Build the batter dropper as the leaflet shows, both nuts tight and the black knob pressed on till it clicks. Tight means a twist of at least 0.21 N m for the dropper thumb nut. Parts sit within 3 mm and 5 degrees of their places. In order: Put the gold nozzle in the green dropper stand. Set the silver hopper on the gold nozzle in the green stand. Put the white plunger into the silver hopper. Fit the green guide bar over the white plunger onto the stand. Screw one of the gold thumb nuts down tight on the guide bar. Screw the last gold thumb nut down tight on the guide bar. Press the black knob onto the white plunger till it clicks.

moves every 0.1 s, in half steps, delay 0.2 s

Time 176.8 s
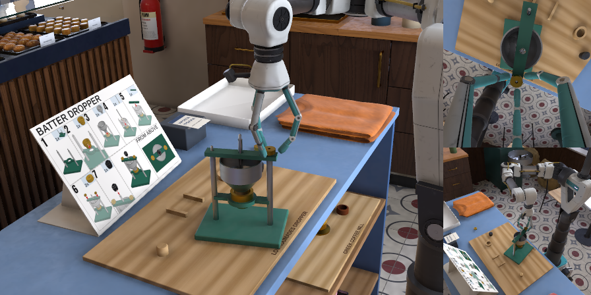C526 R521636530500600500548500588036t500476699i521512699m479513700e581566595

R501498496500362500500e502498501
R499498496500362500500
R501498498500364500500
R501498498500364500500
R501498498500362500500
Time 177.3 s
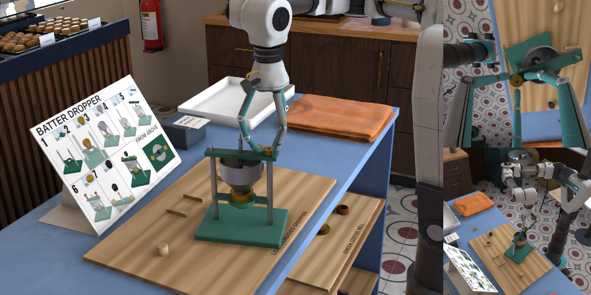C526 R521636530500600500451500587036t500476699i521512699m479513700e581566595

R501498496500362500500
R499498496500362500500e505500503
R501500496500370500500
R501500496500408500500
R501498496500450500500
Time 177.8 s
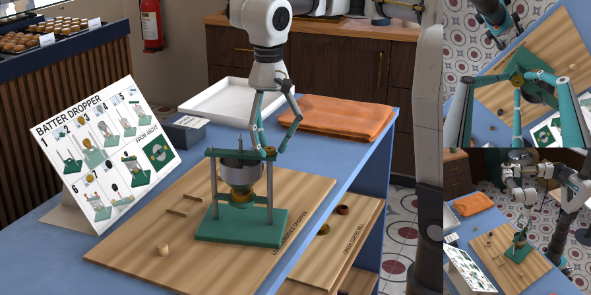C526 R521635530500600500400500506036t500476699i521512699m479513700e581567595

hold
hold
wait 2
Rt500504500i496498500m504497500
hold
Rt500504500i496498500m504497500
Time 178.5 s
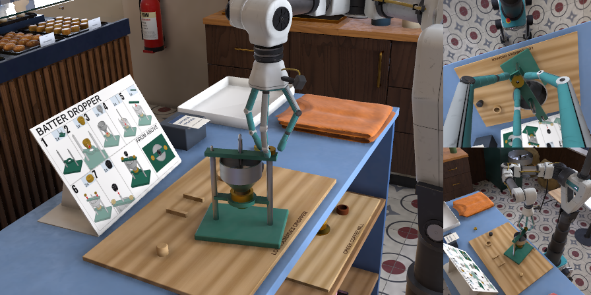C526 R521635530500600500403500475036t500476699i521512699m479513700e581567595

Rt500504500i496498500m504498500
Rt500499500i499500500m501500500
Rt500507498i489494496m511494496
Rt500515494i479488491m521488491
Rt500517494i477487490m523487490
R501498498502510501500t500519493i474484488m526486488
R501498498502530501500t500519493i472483488m527485488
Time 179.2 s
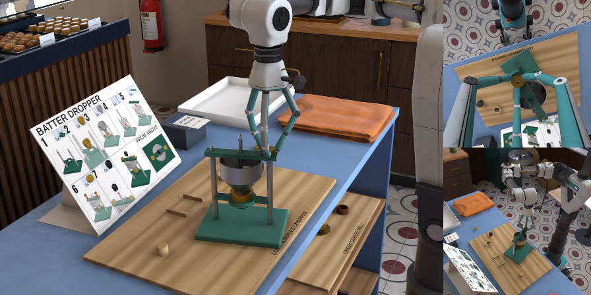C526 R521636530500600500403500475023t500483698i516510699m485508699e581567595

R501498498500558500500
R501498498500590500500i472485488
R501498496500614500500
R499498496500628500500i470487487m524483488e502492501
R499498496500632500500
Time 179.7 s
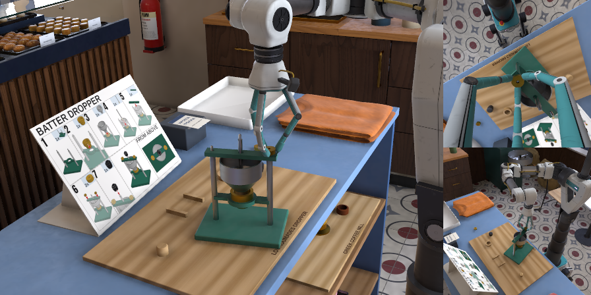C526 R521636530500600500400500503021t500484698i517507699m487509698e581567595

R499498498500632500500
R499498498500632500500
R499498498500632500500i471488488
R499498498502632501500t500523492i467486486m529482486
R499498498502632501500t500526490i464484483m533480483
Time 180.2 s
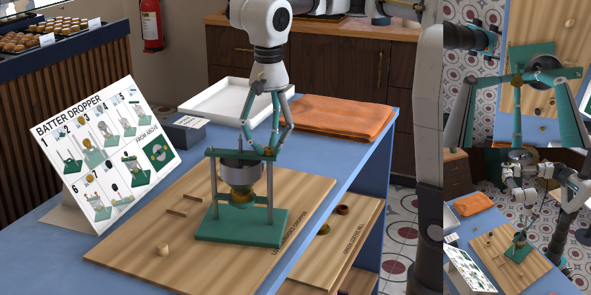C526 R521636530500600500444500583021t500483698i516508698m486508698e581566595

R501498498502632501500t500529488i460481480m536478480
R500498500500632500500
R500498500500632500500m537478480
R500498500500632500500
R500498500502632501500e505492503
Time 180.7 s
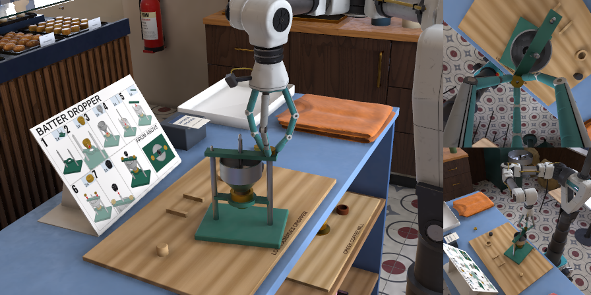C526 R521636530500600500536500593021t500483698i515508698m486507698e581566595

R500498500502632501500
R500496500502622501500
R500498500500604500500i462480481m538479480
R502498501500574500500
R502498501500542500500
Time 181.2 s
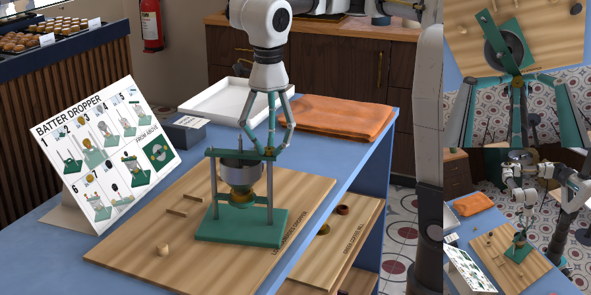C526 R520636530500600500597500524021t500484697i514509698m485507698e581565595

hold
hold
hold
hold
R502496499502496501500t500514495i480489492m520489492
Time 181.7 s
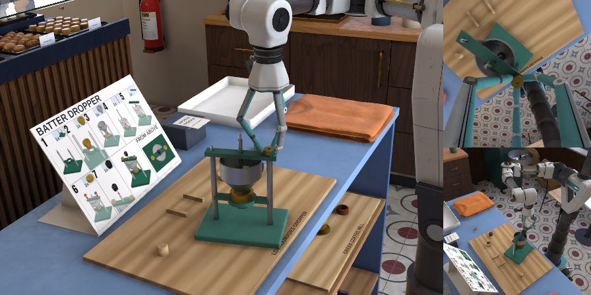C526 R520636530500600500600500491021t500484697i514509698m485507698e581566595

R502496499502494501500t500501500i500500501m500500501
R502498501502486501500t500499500i501500500m499500500
R501498498500472500500t500499500i501501500m499501500
R501498498500440500500t500499499i501501499m500501499
R501498498500408500500t500498500i502501500m500501500
R501498498500384500500
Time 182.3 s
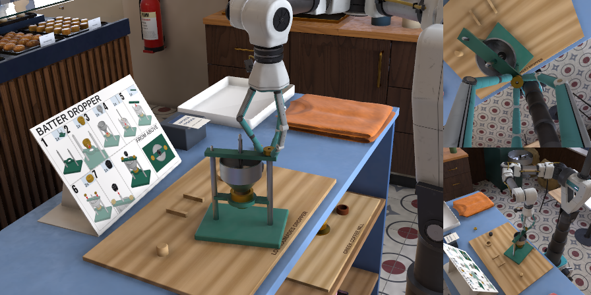C526 R520636530500600500600500498026t500481698i516510699m482508699e581565595

R501498496500376500500t500499500m500501499
R501498496500374500500t500501500e502496501
R499498496502372501500m500500499
R499498496502372501500
R501498496500372500500
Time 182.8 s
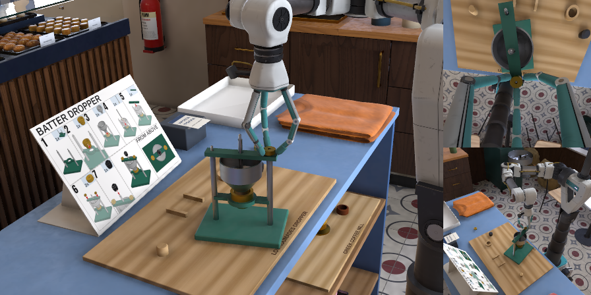C526 R520636530500600500572500569029t500479698i518511699m482510698e581566595

R501498496500372500500
R501498498500372500500
R501498498500372500500t500501499
R501498498500372500500t500502499
R501498498500372500500
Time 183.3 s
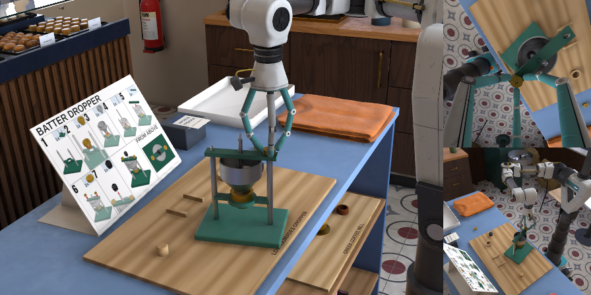C526 R520636530500600500487500599029t500479698i518511699m481510698e581566595

R501500498500372500500e504498501
R501500496502372501500
R499498496502372501500
R499498496500372500500
R501498498500380500500
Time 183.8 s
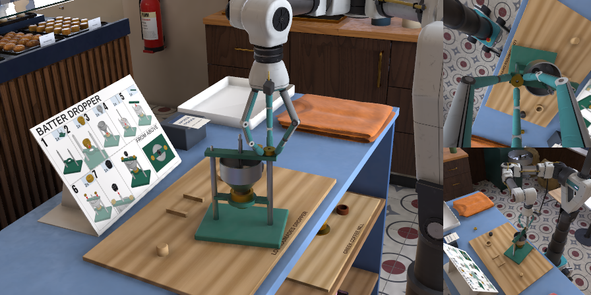C526 R520636530500600500412500548028t500480697i518511699m481510698e581566595

R501498498500414500500
hold
hold
Rt500499500
hold
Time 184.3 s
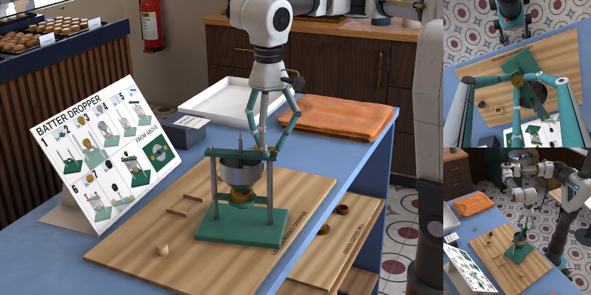C526 R520636530500600500403500477028t500481697i518512699m481510698e581567595

hold
Rt500500502i497497500m502500501
Rt500500502
Rt500501502i501500501m503500501
Rt500503500m503498500
Rt500504499i493496498m506497498
Rt500515495i479488492m518489493
Rt500519493i473484489m524486490
Rt500522492i471483487m527484488
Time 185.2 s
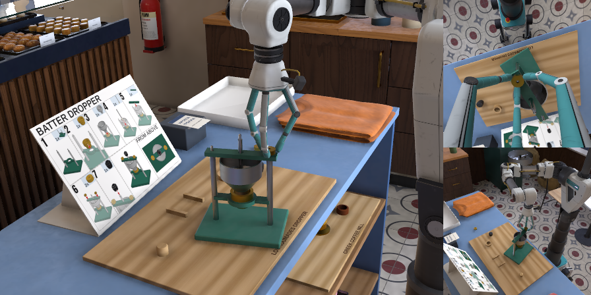C526 R520636530500600500403500476024t500482699i517510699m485509699e581567595

R501498496500510500500i471483487m527484487
R501496496500528500500t500522492i470483486m528484487
R501496496500554500500
R501498496500576500500m527483487
R499498496500592500500
R499498496500600500500
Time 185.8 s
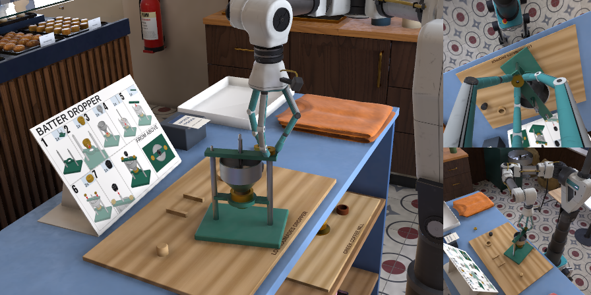C526 R520636530500600500401500489021t500484698i516509699m487508698e581567595

R499496496500604500500t500523491i467483485m528481486
R499496496500604500500m529482486
R499498498500598500500t500527489i464481483m533480483
R499498498500588500500t500530487i461479480m537478480
R499496498500566500500e504496501
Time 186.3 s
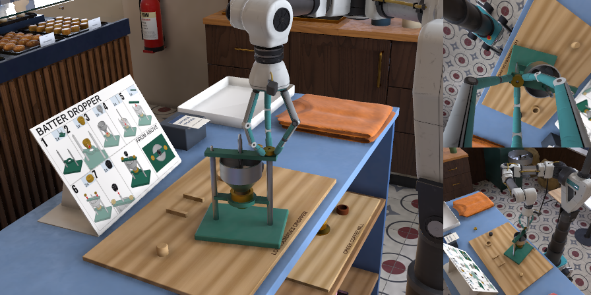C526 R521636530500600500418500557021t500483698i516509699m486508698e581567595

R499496498500540500500m536477480
Rt500529488i460479479
hold
Ri459481479m535475480
hold
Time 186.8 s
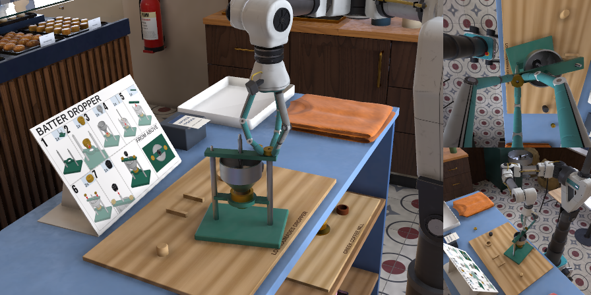C526 R521636530500600500450500586021t500484698i516508699m487509698e581567595

hold
R497496497502508501500
R499496498502514501500
R499496498500520500500
R499496498500522500500
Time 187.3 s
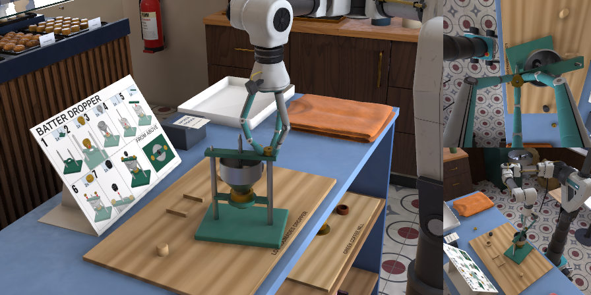C526 R521636530500600500451500587021t500483698i516508699m487508698e581567595

R497496497500524500500i458482479m534474480
R497496497500524500500
R499496498500524500500
R498496499500524500500
R498496499500524500500
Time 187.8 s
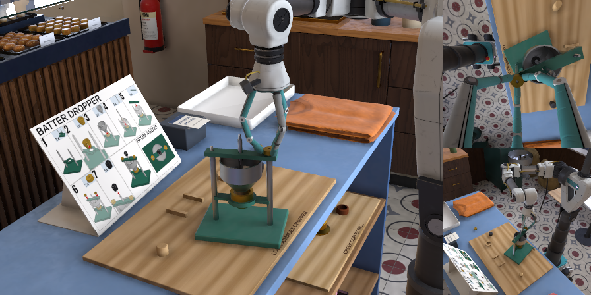C526 R521636530500600500465500594021t500484698i516509699m487508698e581567595

R499496498502524501500
R499496498502524501500
R498496499502524501500
R498496499500524500500i457483479m534472479
R496496499500522500500
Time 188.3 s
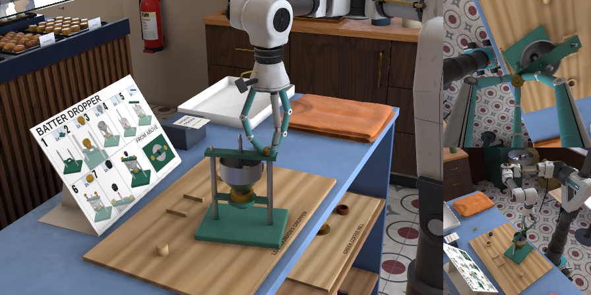C526 R521636530500600500481500598021t500484698i516508699m487509698e581567595

R496496499500516500500
hold
Ri457485479m533471479
hold
hold
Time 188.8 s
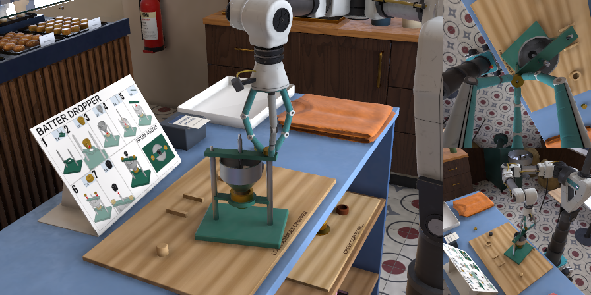C526 R521636530500600500494500600021t500483698i516508699m487509698e581568595

R498496499500510500500
R498496499500518500500
Ri456485479m532470479
hold
hold
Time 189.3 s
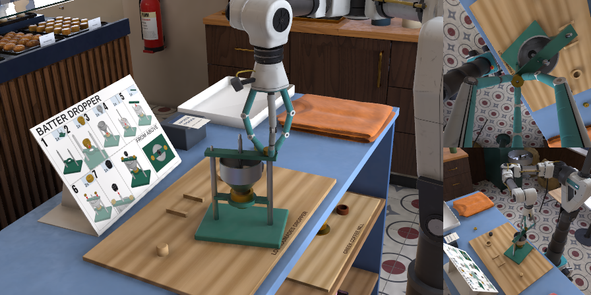C526 R521636530500600500498500600021t500483698i516508699m487509698e581568595

hold
R498496499502510501500i456486479m532469479
R498496499502518501500
hold
hold
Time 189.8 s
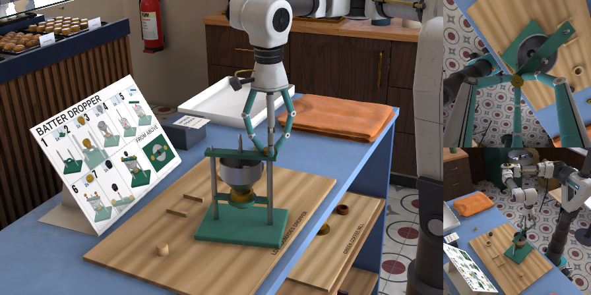C526 R521636530500600500504500600021t500483698i516508699m487508698e581568595

R498496499499506502500i455487479m532468479
hold
hold
hold
R496496499500508500500
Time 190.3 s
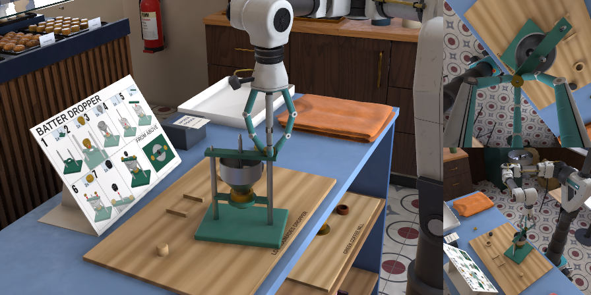C526 R521636530500600500509500600021t500483698i516508699m487508698e581568595

R496496499500514500500i455488479m532467478
R498496499500518500500
R498496499502518501500
R498496499502514501500
hold
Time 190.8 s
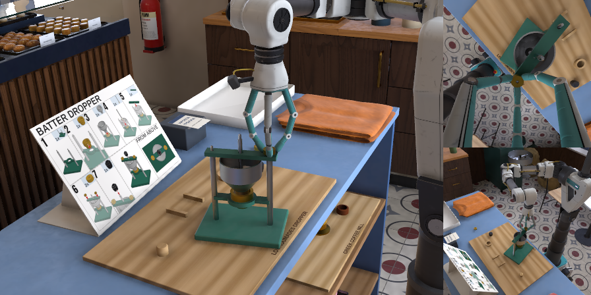C526 R521636530500600499516500599021t500483698i516508699m487508698e581568595

hold
Rt500525490i460484480m528502490
R515496504t500518494i476479486m521508495
Rt500511496i485483491m515511498
Rt500505498i492492496m506502499
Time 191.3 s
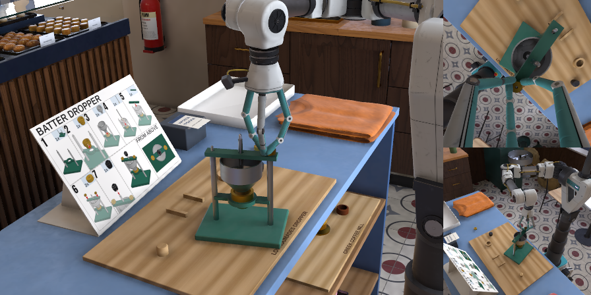C526 R518636529499600500520500598013t500491695i505511697m494484691e580568594

Rt500500499i498503500m500499499
Rt500499500i498504500
Rt500500499i498504499m501501499
Rt500501499i497504499m501503500
Rt500501499i497503499m500503500
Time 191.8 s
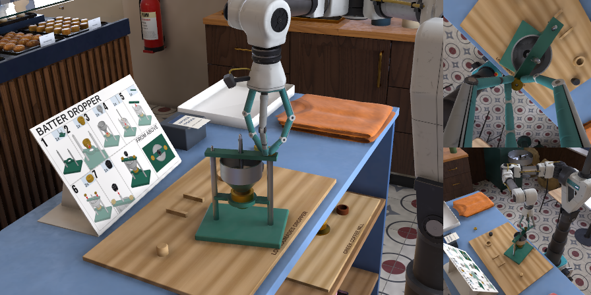C526 R519636530499600500521500598020t500486697i511509698m490483691e581568595

Rt500492501i507504500m490515504
Rt500485502i515504501m484519506
Rt500482503i516503501m480522508
Rt500492502i508500501m487526507
Rt500501501m498514503
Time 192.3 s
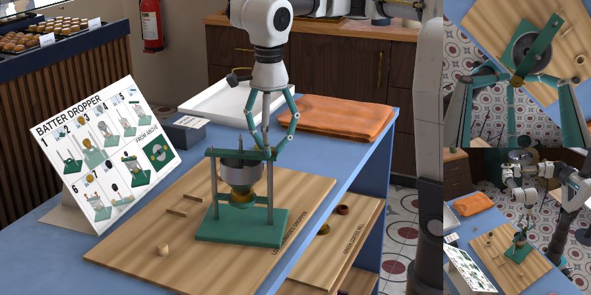C526 R521636530500600500521500598037t500472698i521516699m479498696e581568595

Rt500505500m503506500
Ri500499500
Rt500501500
Rm501500500
hold
hold
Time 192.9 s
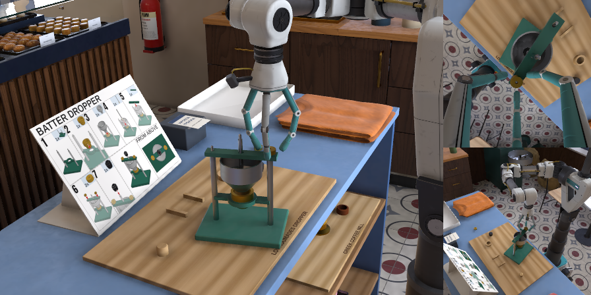C526 R520636530500600500520500598046t500471700i526515699m474515699e581568595

Rt500499500i501500500m499501500
R501496496
R501494496
R501490498
R499472502
R501454513500498500500
R500440539500490500500
R500442572500484500500
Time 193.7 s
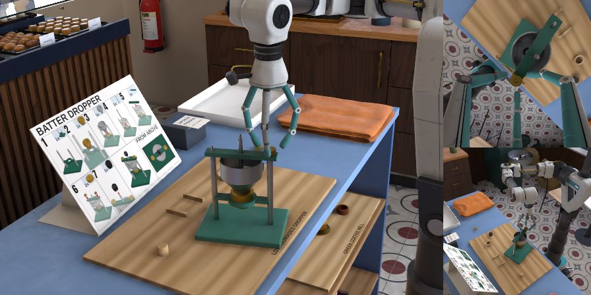C526 R520633531500600500520500598048t500470700i526515699m473515699e581567595

R500460605500478500500
R499484624500474500500
R499508632500472500500e579504531
R498522634501472498500
R499532632501472498500
